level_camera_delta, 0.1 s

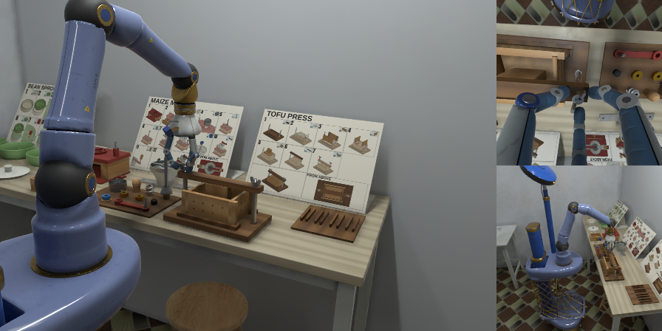R -168 360 1165, 0 100 0, -62 0 78, 31, tips 0 -25 147, 20 12 147, -20 12 147. Base. Camera 1363, 1 29 96, 100 -4 0

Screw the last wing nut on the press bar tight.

R493496505500500500532t500483499i516509500m484509500 B500500500
